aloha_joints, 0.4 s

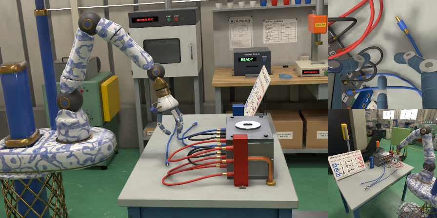R joints 10 16 5 121 -13 28 -110, 500 -61 983, 26 -11 -96, -40 89 -21, 47, tips 0 -32 147, 27 16 146, -28 16 147. Torso joints 560. Base. Camera 535 -1761 1525, -4 97 -26, 100 3 -6
[0.168, 0.276, 0.086, 2.109, -0.226, 0.492, -1.917, 0.33, 0.000, -0.032, 0.147, 0.027, 0.016, 0.146, -0.028, 0.016, 0.147, 0.560, 0.000, 0.000, 0.000]

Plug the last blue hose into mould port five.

[0.028, 0.491, -0.034, 1.990, -0.275, 0.628, -1.532, 0.33, 0.000, -0.031, 0.146, 0.028, 0.015, 0.146, -0.028, 0.015, 0.146, 0.560, 0.000, 0.000, 0.000]
